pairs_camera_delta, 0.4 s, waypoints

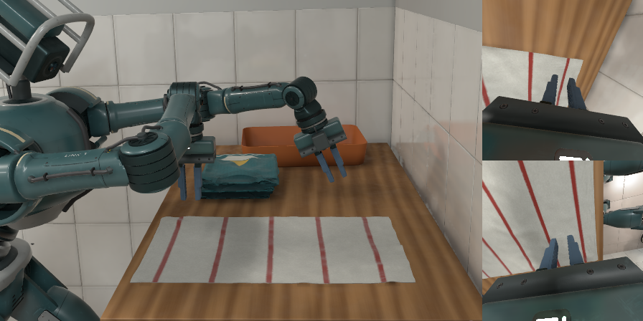R -107 71 1403, 3 96 27, -100 1 8, 20. L 220 31 1525, 43 88 22, 90 -39 -18, 20. Base. Camera 564, -3 -96 -27

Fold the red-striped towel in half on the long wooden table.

R: position x=+62 y=+12 z=-72 rotation rx=-0.1 ry=+0.2 rz=-0.1 grip=+3 | L: position x=-51 y=-5 z=+3 rotation rx=+0.5 ry=-2.5 rz=+8.6 grip=+5 | base forward=+0 left=+0 turn_left=+0.0
